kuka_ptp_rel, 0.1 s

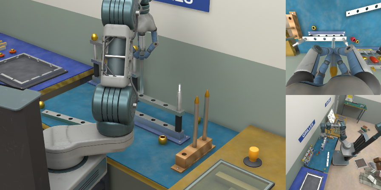R joints 51 -67 14 79 2 87 -17, 538 -30 1097, 0 0 -100, 86 51 0, 9, tips 0 -14 157, 14 0 157, 0 15 157, -14 0 157. Torso joints 582. Base. Camera -829 -721 1709, 80 40 -45, 45 -90 -1

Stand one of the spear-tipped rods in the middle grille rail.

PTP_REL {A1 0.37, A2 -0.48, A3 0.40, A4 1.36, A5 -0.24, A6 -1.76, A7 0.34}
GRIP(0.0)
